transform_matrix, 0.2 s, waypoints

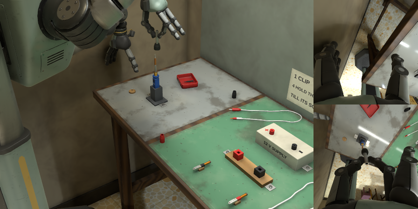R 472 -158 1060, 2 -7 -100, 18 -98 7, 5, tips 0 -11 145, 23 92 138, 0 11 147, -23 93 137. L 566 109 823, 0 0 -100, 0 -100 0, 126, tips 0 76 145, 23 -74 147, 0 -74 147, -23 -74 147. Camera -519 -926 1571, 66 52 -54, 60 -80 -3
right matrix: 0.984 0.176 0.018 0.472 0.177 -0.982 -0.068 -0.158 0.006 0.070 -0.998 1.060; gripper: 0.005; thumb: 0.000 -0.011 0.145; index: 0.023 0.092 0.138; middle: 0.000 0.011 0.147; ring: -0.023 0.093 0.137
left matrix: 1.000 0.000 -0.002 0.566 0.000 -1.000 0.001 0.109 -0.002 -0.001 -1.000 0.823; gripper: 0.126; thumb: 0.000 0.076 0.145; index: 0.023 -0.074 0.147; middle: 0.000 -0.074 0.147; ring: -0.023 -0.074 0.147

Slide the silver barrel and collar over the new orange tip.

right matrix: 0.978 0.210 0.019 0.468 0.210 -0.975 -0.067 -0.152 0.005 0.069 -0.998 1.052; gripper: 0.000; thumb: 0.000 -0.005 0.143; middle: 0.000 0.003 0.143; ring: -0.023 0.094 0.137
left matrix: 1.000 0.000 -0.001 0.567 0.000 -1.000 0.001 0.108 -0.001 -0.001 -1.000 0.823
